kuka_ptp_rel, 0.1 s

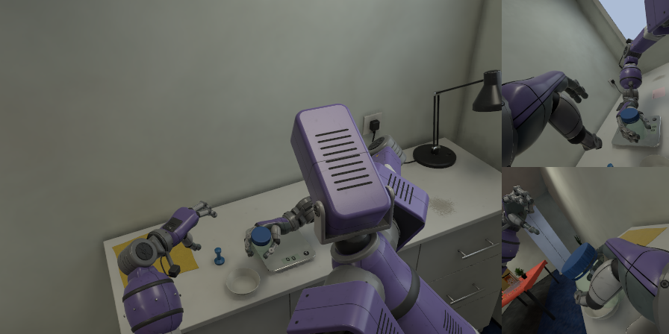R joints 56 87 -69 117 29 30 101, 396 -188 119, -2 95 -32, 98 8 17, 32, tips 16 23 122, 21 74 124, 4 66 125, -13 72 121. L joints 86 22 -37 90 114 -71 -48, 483 -57 294, -10 -65 -75, 14 74 -66, 76, tips 15 -2 125, 24 -92 126, 6 -92 125, -10 -40 66. Torso joints 415. Camera -30 694 1078, 36 -75 -56, -92 -39 -7

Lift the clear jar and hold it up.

R: PTP_REL {A1 8.78, A2 -4.82, A3 -5.52, A4 -3.70, A5 -10.21, A6 1.75, A7 9.96}
R: GRIP(17.1)
R: SET_thumb({thumb_x -1.3, thumb_y 0.1, thumb_z -0.1})
L: PTP_REL {A1 2.19, A2 -1.59, A3 -1.48, A4 -2.62, A5 -0.23, A6 -4.21, A7 -4.47}
L: GRIP(75.9)
